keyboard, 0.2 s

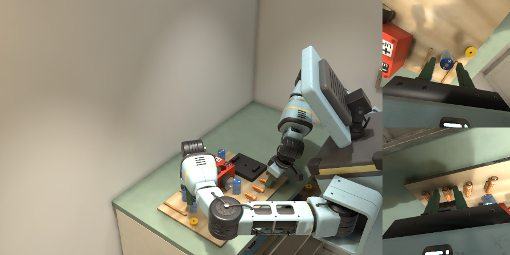R 282 1119 1317, -27 94 22, -64 -1 -77, 32. L -23 1072 1187, -1 100 -1, -40 -1 -92, 51. Base. Camera 2031, -2 54 84, 100 3 0

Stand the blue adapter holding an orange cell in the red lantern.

R> f4 x32 L> f5
